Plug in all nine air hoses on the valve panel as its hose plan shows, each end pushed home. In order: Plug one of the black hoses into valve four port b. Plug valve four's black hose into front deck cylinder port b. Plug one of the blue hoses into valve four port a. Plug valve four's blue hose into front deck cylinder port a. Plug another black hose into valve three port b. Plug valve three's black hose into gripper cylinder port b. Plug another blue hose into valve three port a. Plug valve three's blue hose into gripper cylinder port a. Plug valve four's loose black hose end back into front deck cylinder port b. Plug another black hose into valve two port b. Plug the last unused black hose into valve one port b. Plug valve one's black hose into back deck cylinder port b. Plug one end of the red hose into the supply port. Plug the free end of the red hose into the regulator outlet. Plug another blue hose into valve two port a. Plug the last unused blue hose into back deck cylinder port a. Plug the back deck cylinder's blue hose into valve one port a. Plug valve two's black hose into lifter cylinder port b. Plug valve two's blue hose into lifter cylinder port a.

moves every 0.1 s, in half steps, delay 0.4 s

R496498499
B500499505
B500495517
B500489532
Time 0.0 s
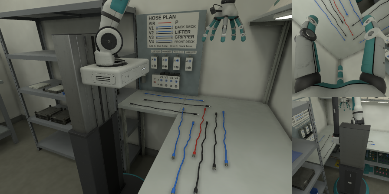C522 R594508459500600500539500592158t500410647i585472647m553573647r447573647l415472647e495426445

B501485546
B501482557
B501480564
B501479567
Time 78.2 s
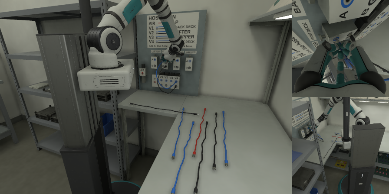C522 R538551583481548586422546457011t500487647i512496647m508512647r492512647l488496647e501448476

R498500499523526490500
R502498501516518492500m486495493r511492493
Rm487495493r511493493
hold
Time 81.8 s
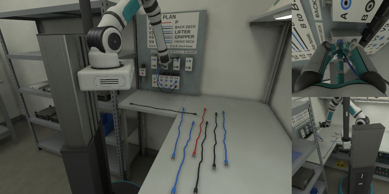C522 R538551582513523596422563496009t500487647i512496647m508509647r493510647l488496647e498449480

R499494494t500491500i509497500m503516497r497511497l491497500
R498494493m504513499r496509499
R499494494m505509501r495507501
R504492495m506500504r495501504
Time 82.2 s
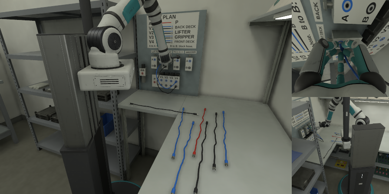C522 R539551583514523596422563496027t500477647i522493646m509518643r490518643l479493647e498449480

Rm505494505r496498505
R501496498m504493504r497497504
Rm502494502r499497502
hold
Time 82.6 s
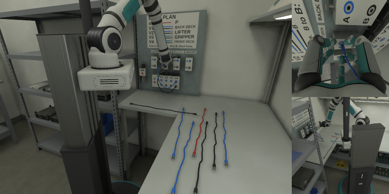C522 R540550582514523596422563496047t500470647i528491646m512532642r487528642l472491647e498448479

hold
hold
R500486480500502500500
R505478459499506502500
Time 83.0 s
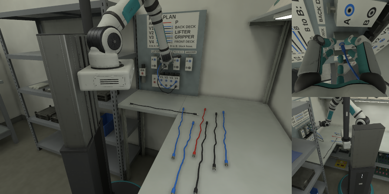C522 R541549582513523596422563496046t500469647i529490646m518525647r482525647l471491647e498448479

R508476436493508502500
R510482420489510504500
R509494407484514505500
R508508402478514506500
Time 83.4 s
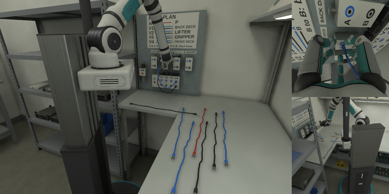C522 R542547578515523596422562497045t500469647i529490646m518525647r482525647l471491647e498445476

R505516399477514508500
R505522399476516509500
R507524400473516510500
R507526400474516508500
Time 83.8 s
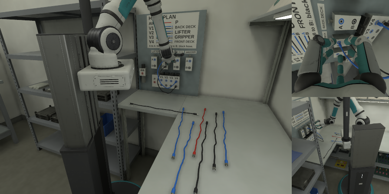C522 R544546561522533592420560498045t500469647i529490646m518525647r482525647l471491647e495438468

R505526399474518508500
R505526399476518509500
R507528400476518509500
R507528400476518509500
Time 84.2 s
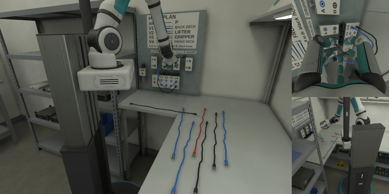C522 R547552539530551580416554497045t500469647i529490646m518525647r482525647l471491647e491431457

R506526402476518509500
R507526400474520511500
R507526400474520511500
R508528402476520509500
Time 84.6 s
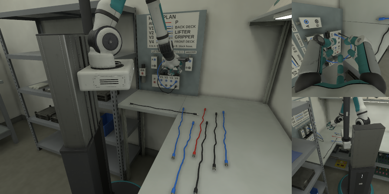C522 R549559513536569563412547500045t500469647i529490646m518525647r482525647l471491647e487426447

R508528402476520509500
R508528402474520511500
R508526402476522512500
R508526402476522512500
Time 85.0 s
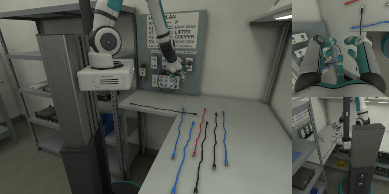C522 R551566491538581544409540505045t500469647i529490646m518525647r482525647l471491647e486424442

R510526400476522512500
R512526400476522512500
R510526400475524514500
R508526402476524515500
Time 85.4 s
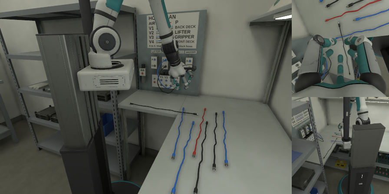C522 R553573469536591522407534513045t500469647i529490646m518525647r482525647l471491647e489425439

R507526400478522513500
R505526399478522513500
R505524399476522515500
R502524400478522516500
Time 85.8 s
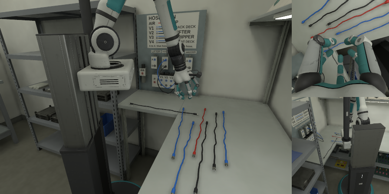C522 R555579449530595503407528523045t500469647i529490646m518525647r482525647l471491647e493426437

R498526399478524516500
R495526399478524513500
R494526398478522513500
R492526400478522516500t500502500i499501500m498498500r501498500l502501500
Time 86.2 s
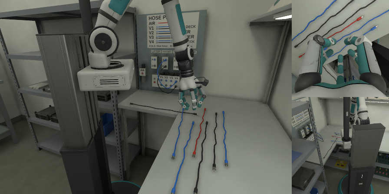C522 R556586424516597481409522535045t500469647i529490646m518525647r482525647l471491647e505432432

R490524400478522516500t500502499m498498499r501498499l502501499
R488524399479522514500t500505498i494502498m495494497r504494497l507502497
R486526398479522514500t500502500i498500500m499499500r501498500l502501500
R486526402479522514500t500501499i498501499m498498499r501498499l503501499
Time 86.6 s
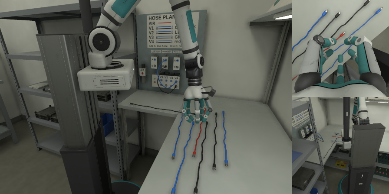C522 R555591404502594466413519546045t500469647i529490646m518525647r482525647l471491647e512437427

R489520417483518512500t500504499i495502498m497495498r503496498l505502498
R492516434487514508500t500499500i501500500m500500501r500501500l499500500
R493512452489510504500t500502500i497501499m498497499r502498499l503501499
R494508471492508504500t500504499i494502498m497495498r504495498l506502498
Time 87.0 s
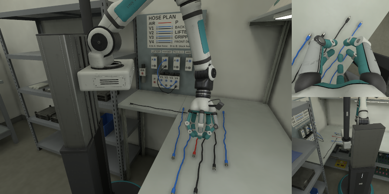C522 R552597379483586453421517560037t500473646i526492646m515521646r484521646l475492646e523449415

R496502485t500499501i501499501m501501500r499502501l498499501
R498500493i503499502m503504502r497503502l495498502
Rr496505503
hold
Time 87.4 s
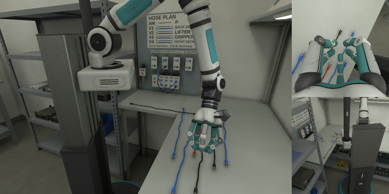C522 R550600368474581448426518565030t500476645i523493644m513518645r487519644l479493644e527455410

hold
hold
hold
R499500502
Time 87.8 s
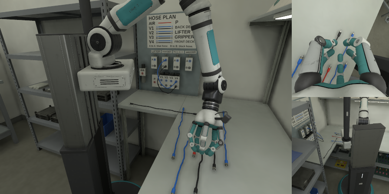C522 R550600367474581448426518565038t500473646i525492646m516521646r484522647l474492646e527456409

hold
R500500500
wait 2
R493512490500498500500t500501500i499500500m499499500r501499500l501500500
R486526479i498500499m499498499r501498499
R479542467503496500500t500504498i494502497m496494497r504494497l506502497
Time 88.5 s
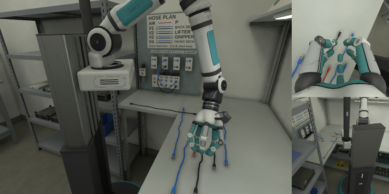C522 R550600367474581448426518565038t500473646i525492646m516521646r484522647l474492646e527456410

R478552459504494498500t500501500i499500500m499499500r501499500l502501500
R475560454505494496500t500502499i498501499m498498499r502498499l502501499
R473562455506494495500t500504499i495502498m497496498r503496498l505502498
R477554463505496496500t500499501i502500501m501501501r499501501l499500501
